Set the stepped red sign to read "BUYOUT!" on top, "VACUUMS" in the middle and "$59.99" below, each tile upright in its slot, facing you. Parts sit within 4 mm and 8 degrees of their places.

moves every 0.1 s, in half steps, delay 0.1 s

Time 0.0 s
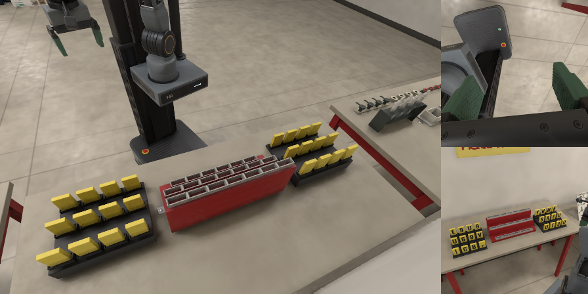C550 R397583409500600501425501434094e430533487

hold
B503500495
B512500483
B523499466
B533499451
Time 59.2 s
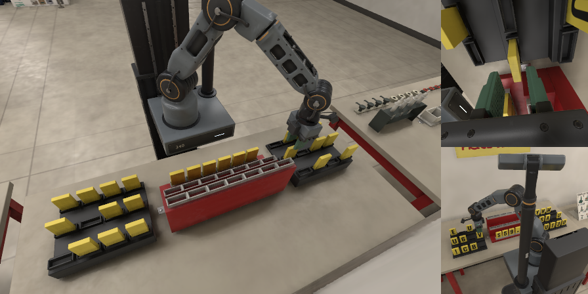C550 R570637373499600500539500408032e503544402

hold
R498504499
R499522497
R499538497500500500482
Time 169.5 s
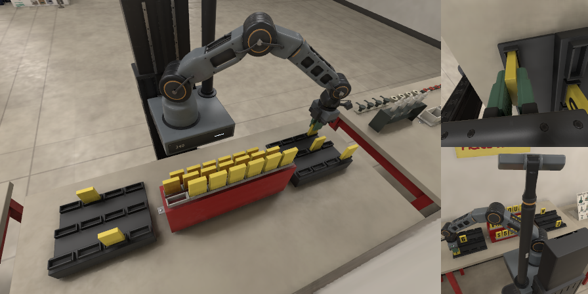C550 R604652411500600500540500408011e528565415

R498472499
R495450497
R491434492
R476428481
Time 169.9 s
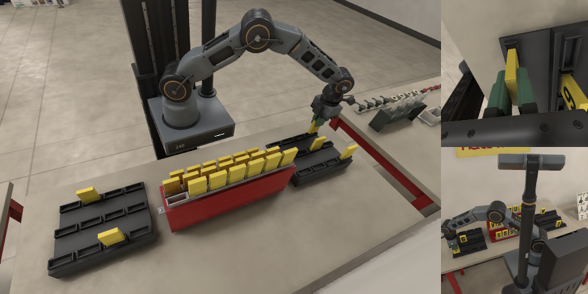C550 R604645411500600500540500408011e526562415

R459430468
R439442454
R426454441
R418462434
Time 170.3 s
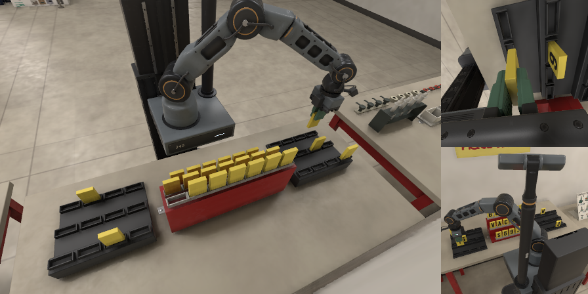C550 R594631403500600500540500408011e517552413

R416464433
R415466435
R415466435
R413466431
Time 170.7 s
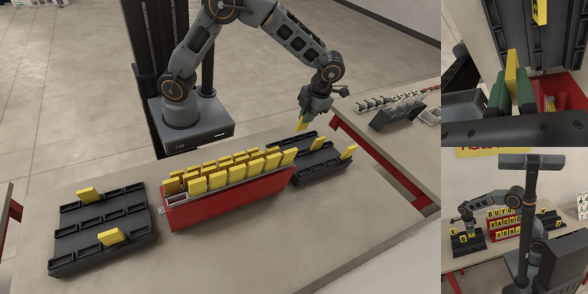C550 R576624389500600500540500408011e502542409

R413466431
R415466432
R416466433
R415466432
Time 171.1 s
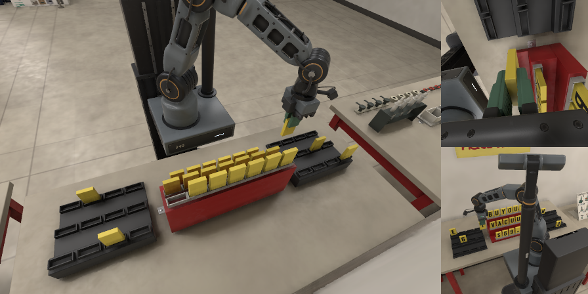C550 R558616375501600501540500408011e488536408

R413468431
R413470431
R413470431
R414470430
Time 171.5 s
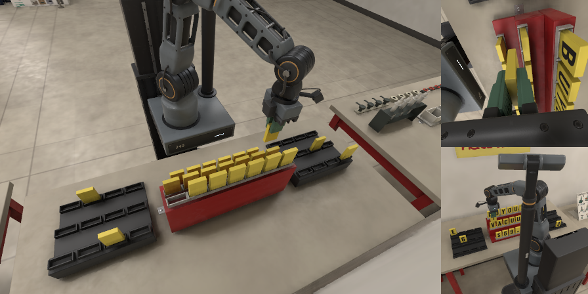C550 R540610361501600501540500408011e477534409

R414472430
R414474430
R413472431
R411472430
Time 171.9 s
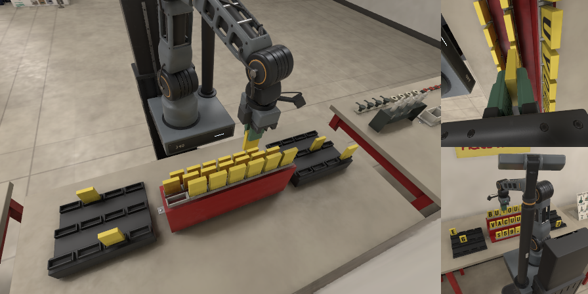C550 R522604347501600501540501408011e471533411

R411472430
R412472429
R412474429498500503500
R412476429
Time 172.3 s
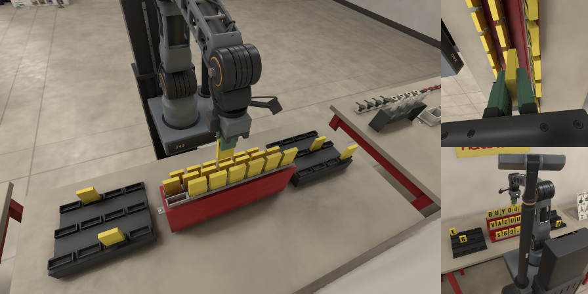C550 R504598332501600501540500408011e469533409

R413478431
R415484432
R421494437
R438512449
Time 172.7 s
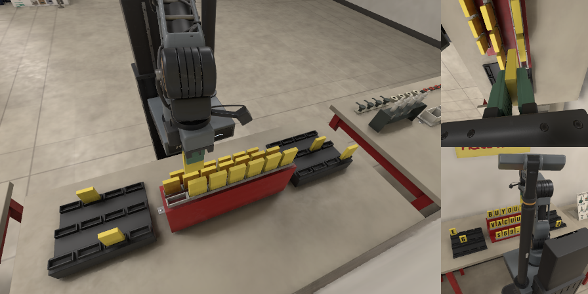C550 R486594318500600500540500408011e468534402

R454534461
R474556477
R488566488
R498562496
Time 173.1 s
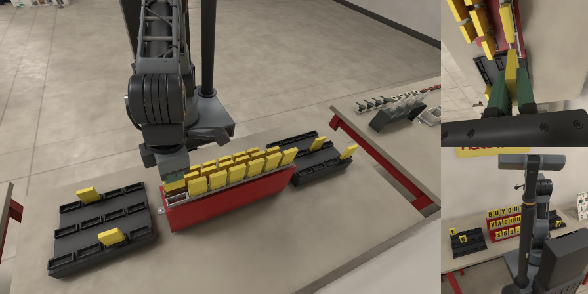C550 R477602312500600500540500408011e467536395

R500552500
R500530500
hold
hold
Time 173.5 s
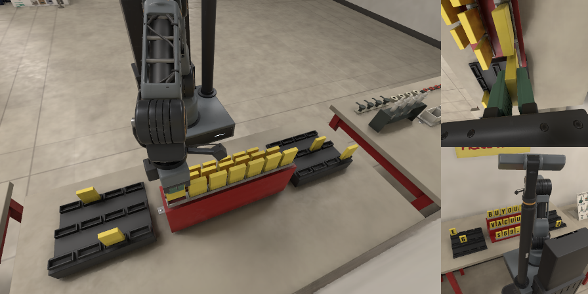C550 R477611311500600500540500408011e468537392

hold
R502508501
R502518501
R500526500
R500526500
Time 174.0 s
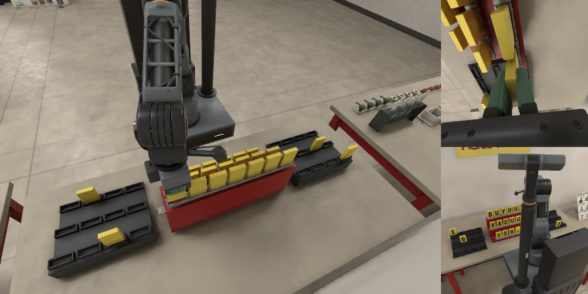C550 R477613311500600500540500408011e468537392

R500524500
R500518500
R500510500
hold
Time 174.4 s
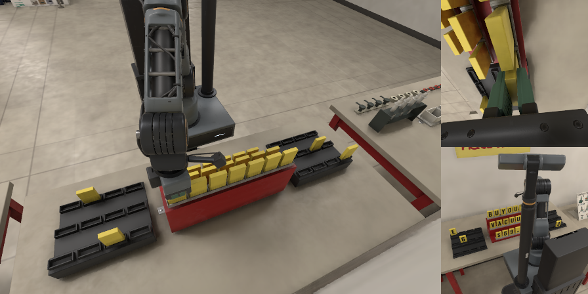C550 R477618311500600500540500408011e468538390

hold
R500502500500500500510
R500502500500500500508
hold
R500500500
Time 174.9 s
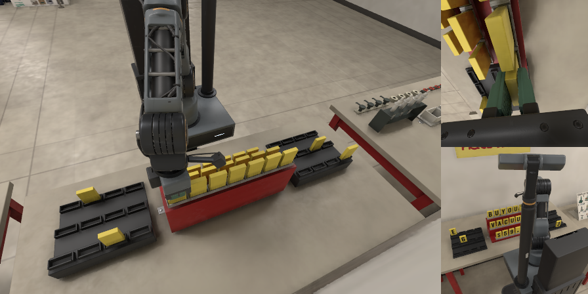C550 R477618311500600500540500408017e468538390

R499494502500500500511
R500484500
R500466500500500500527
R499446502
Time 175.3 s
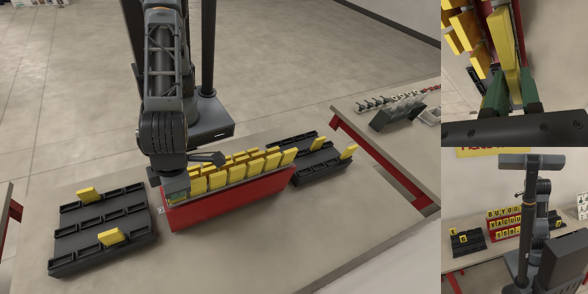C550 R477617312500600500540500408019e468537391

R495438509500500500540
R486438520500500500533
R476450537500500500538
R463466555
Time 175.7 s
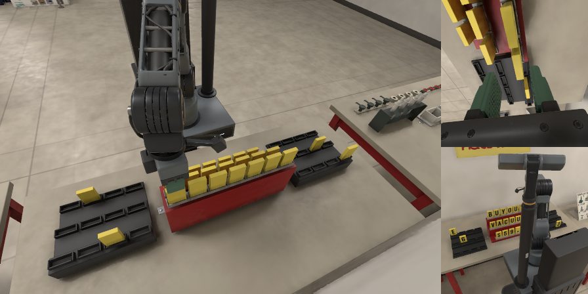C550 R476605313500600500540500408045e467536396

R455482567500500500534
R452490572
R455496567502500501522
R462498556
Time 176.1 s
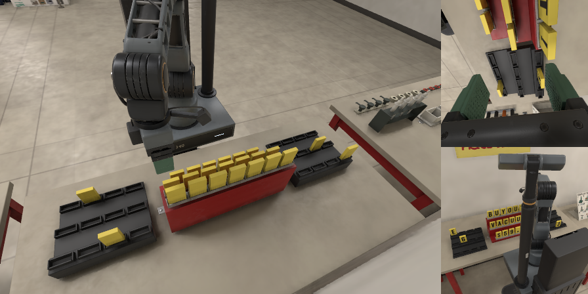C550 R467600326500600499540499408081e465533410

R475500538
hold
R498500503
hold
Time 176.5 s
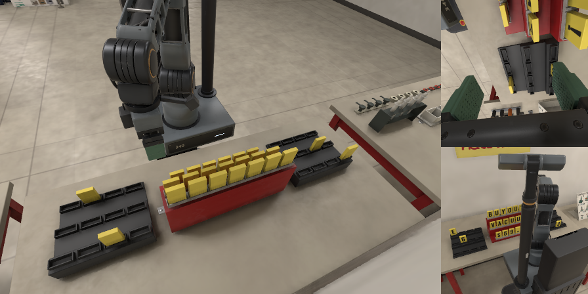C550 R462599335500600500540500408094e465532418

hold
hold
hold
hold
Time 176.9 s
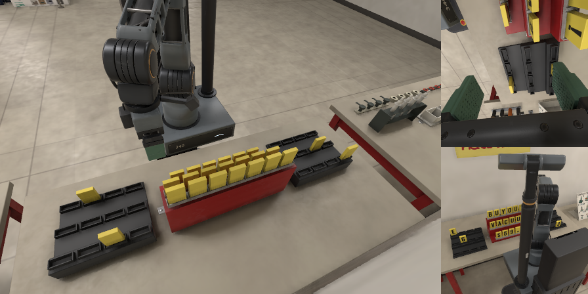C550 R462599335500600500540500408094e465532418

hold
hold
hold
hold
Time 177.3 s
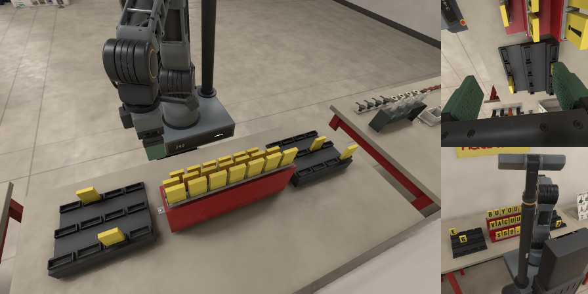C550 R462599335500600500540500408094e465532418

done
